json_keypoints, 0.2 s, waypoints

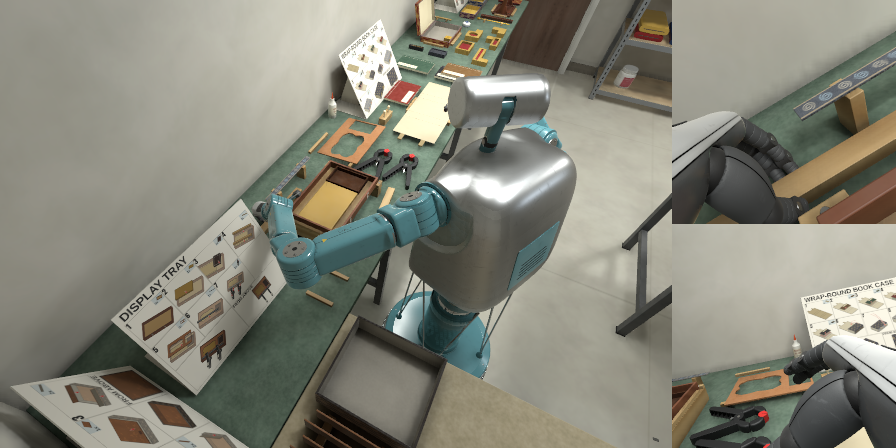R 409 -314 210, 7 83 -55, 99 2 16, 96, tips 15 -12 123, 21 106 124, 4 106 125. L 537 434 19, 11 -24 -96, -91 -42 0, 20, tips 15 -29 124, 24 -63 125, 6 -64 125. Base. Camera -281 761 1011, 52 -39 -76, -59 -80 1
{"right": {"points": [401.3, -414.3, 275.6, 352.2, -315.7, 200.6, 466.7, -312.9, 219.0], "thumb": [15.1, -12.1, 123.1], "index": [21.2, 105.7, 124.2], "middle": [4.1, 106.4, 125.3]}, "left": {"points": [523.5, 462.6, 134.6, 518.8, 425.7, 18.8, 555.1, 442.6, 18.8], "thumb": [14.8, -28.6, 124.1], "index": [23.6, -63.3, 125.4], "middle": [6.1, -63.8, 124.9]}, "base": [0.0, 0.0, 0.000]}

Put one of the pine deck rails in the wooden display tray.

{"right": {"points": [401.5, -414.3, 275.6, 352.4, -315.7, 200.6, 466.9, -312.9, 219.0], "thumb": [15.0, -12.0, 123.1], "index": [21.2, 105.6, 124.3], "middle": [4.0, 106.3, 125.3]}, "left": {"points": [520.1, 461.4, 146.6, 522.2, 427.6, 30.8, 544.9, 438.2, 30.8], "thumb": [18.1, -56.7, 113.5], "index": [22.1, -48.3, 120.4], "middle": [5.5, -50.9, 119.1]}, "base": [-0.1, 0.0, 0.000]}
